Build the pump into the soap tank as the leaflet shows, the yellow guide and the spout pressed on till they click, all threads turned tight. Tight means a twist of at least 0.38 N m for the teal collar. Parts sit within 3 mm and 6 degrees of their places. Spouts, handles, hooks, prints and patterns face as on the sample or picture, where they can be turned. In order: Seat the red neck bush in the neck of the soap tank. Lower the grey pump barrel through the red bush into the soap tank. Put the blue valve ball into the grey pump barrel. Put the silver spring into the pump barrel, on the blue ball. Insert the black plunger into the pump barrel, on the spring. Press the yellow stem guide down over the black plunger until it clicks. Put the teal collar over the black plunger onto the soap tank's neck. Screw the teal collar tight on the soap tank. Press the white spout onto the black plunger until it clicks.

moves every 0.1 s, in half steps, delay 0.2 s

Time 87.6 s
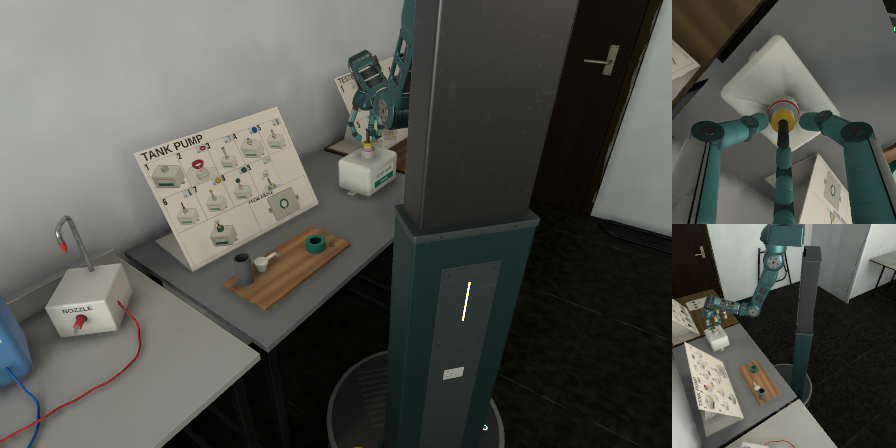C533 R524629576500600500466500406039t500472652i524514652m476514652e537584497

R481470455t500497500i503502500m497502500
R473496436t500491500i508504500m492504500
R466514424t500489500i510506500m490506500
R463530416
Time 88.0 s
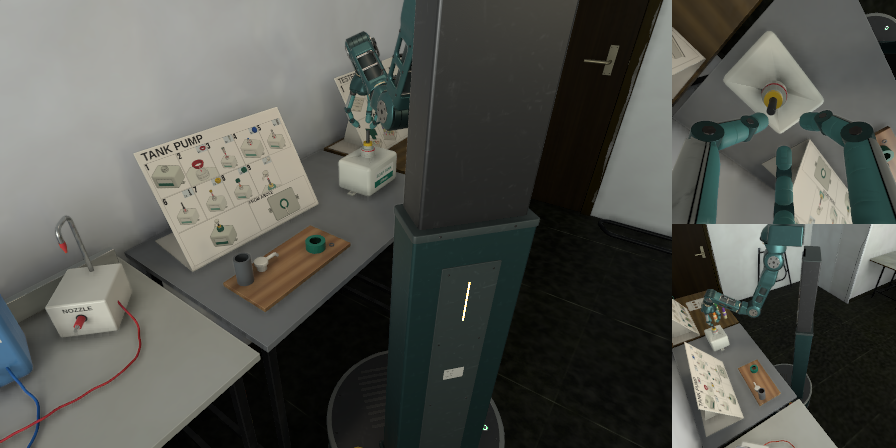C533 R521617568500600501466500406042t500470652i526515652m474515652e536585492

R462538414
R462542414m499501500
R462544414
R462544414
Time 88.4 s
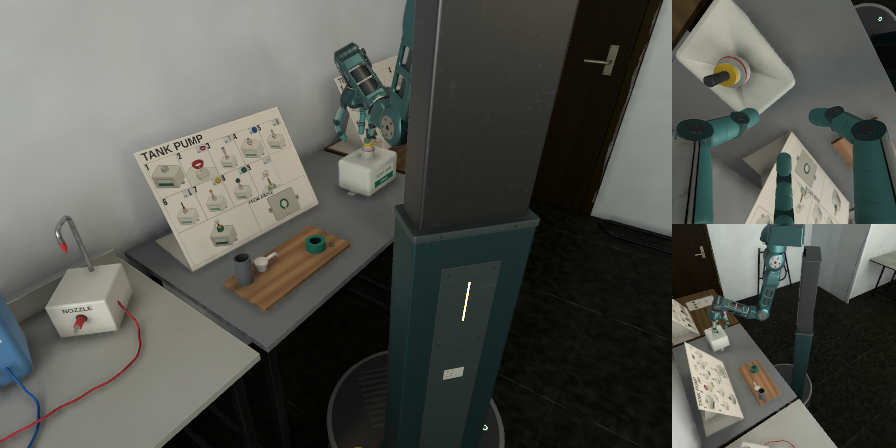C533 R513624550500600501466501406063t500460652i534520652m466520652e538589477

R462544414
R462542414
R461542413
R461544415
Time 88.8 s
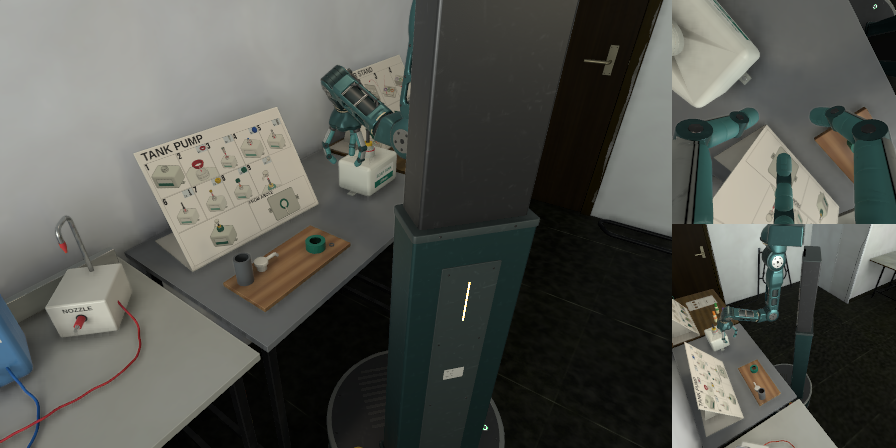C533 R504633531500600501466501406063t500460652i535520652m465520652e544591467

R462544414
R462542414
R462542414
R460542415
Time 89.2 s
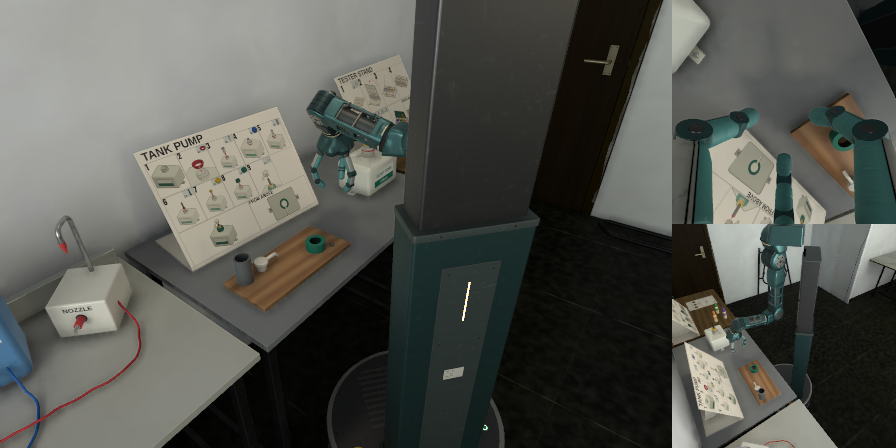C533 R496643512500600501466501406063t500460652i535520652m466520652e548591463

R462542417
R466536426
R471532437
R476528448
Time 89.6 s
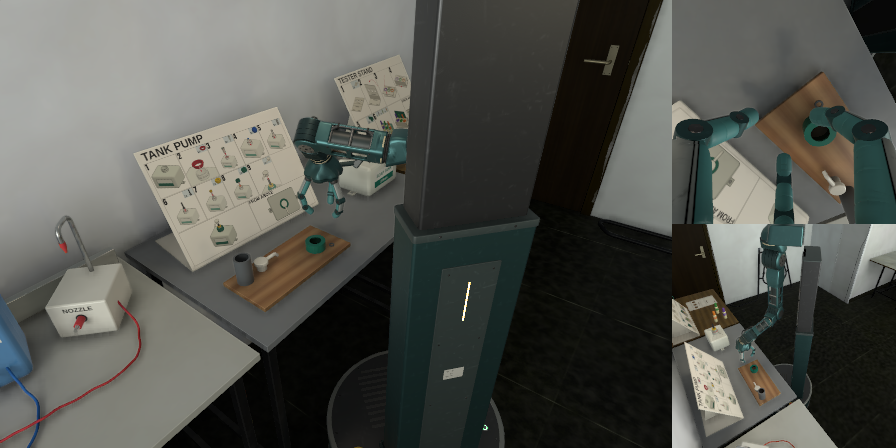C533 R488652493500600501466501406063t500460652i535520652m466520652e546591464

R480524458
R485518469
R492514481
hold
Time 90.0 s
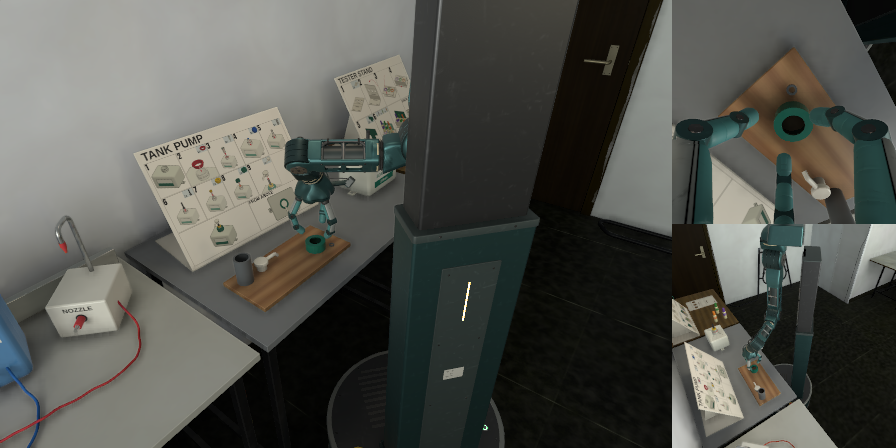C533 R483658483500600500466500406063t500460652i535520652m466520652e542591464

R499502498
hold
hold
R500506500
R500516500
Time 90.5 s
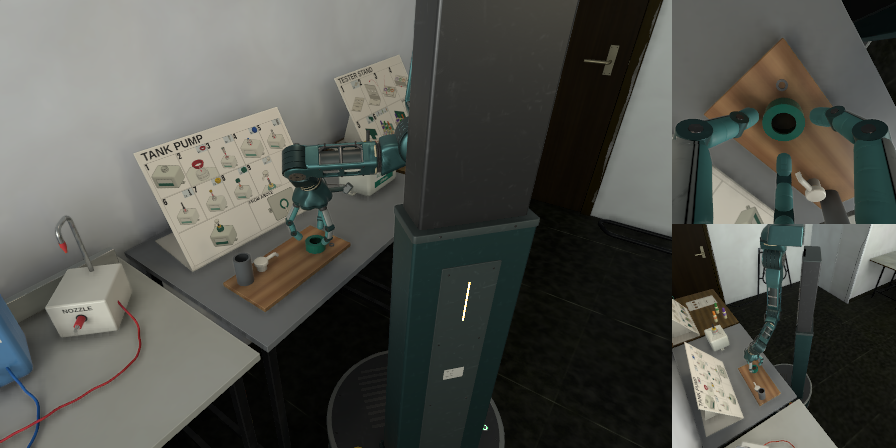C533 R482659481500600500466500406063t500460652i535520652m466520652e541591464

R498522501
R500526500
R500524500
R500518500
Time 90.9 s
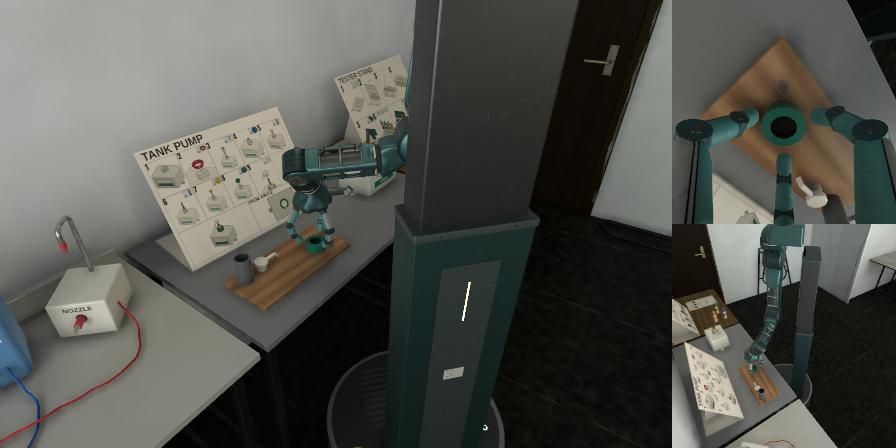C533 R482663481500600500466500406063t500460652i535520652m466520652e540591464

R500508500
hold
hold
R500500500t500505500i495497500m504497500
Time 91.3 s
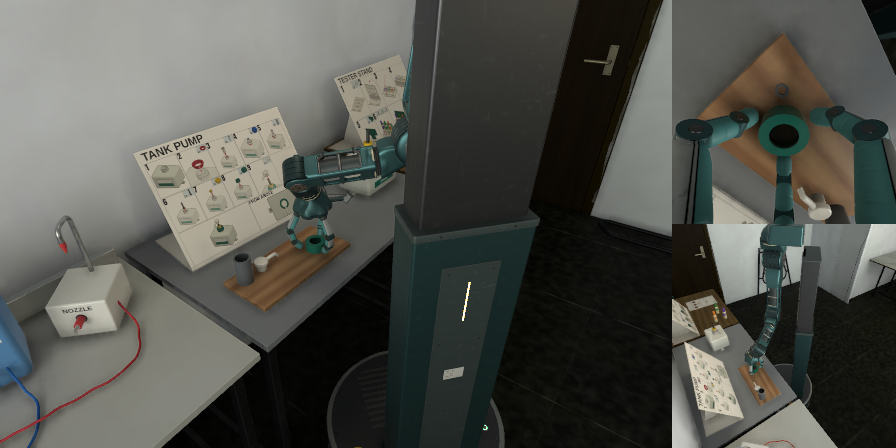C533 R482666481500600500466500406063t500460652i535520652m466520652e540590464

Rt500510500i491495500m509495500
Rt500505499i494496499m506497499
Rt500501500i499499500m501500500
Rt500504499i495497499m504497499
Rt500512497i486492495m513492496
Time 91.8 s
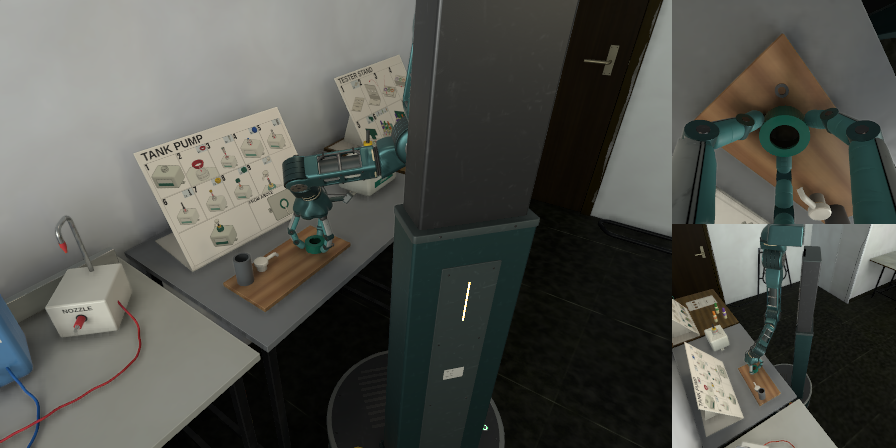C533 R482666481500600500466500406051t500466652i529517652m471517652e540590464

Rt500518494i478487491m521488491
Rt500518494i477487490m522488491
hold
hold
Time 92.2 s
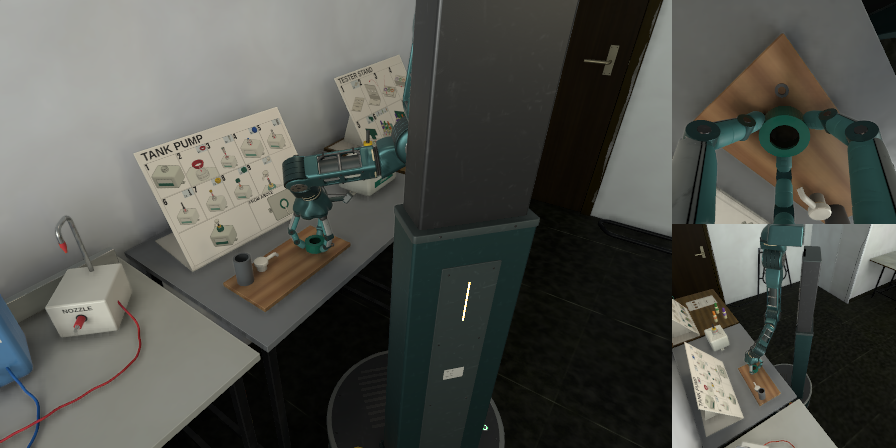C533 R482666481500600500466500406047t500469652i528516652m473516652e540590464

R501492502
R503482508
R510472522500498500500
R519462538500496500500
R526450555500494500500
